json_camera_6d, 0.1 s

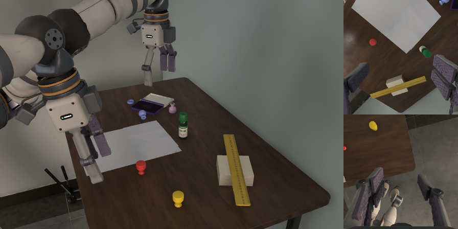R -136 84 587, 24 84 49, 15 47 -87, 62. L -36 -107 899, 2 88 48, 42 -44 79, 107. Camera 589, -1 -88 -48
{"right": {"position": [-0.136, 0.084, 0.587], "rotation": [0.960, -0.279, 0.013, 0.149, 0.470, -0.870], "gripper": 0.062}, "left": {"position": [-0.036, -0.107, 0.899], "rotation": [-0.908, -0.186, 0.375, 0.418, -0.440, 0.795], "gripper": 0.107}}

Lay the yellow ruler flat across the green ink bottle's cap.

{"right": {"position": [-0.131, 0.092, 0.601], "rotation": [0.901, -0.431, 0.043, 0.260, 0.459, -0.850], "gripper": 0.061}, "left": {"position": [-0.007, -0.074, 0.886], "rotation": [-0.840, -0.218, 0.497, 0.540, -0.423, 0.728], "gripper": 0.067}}
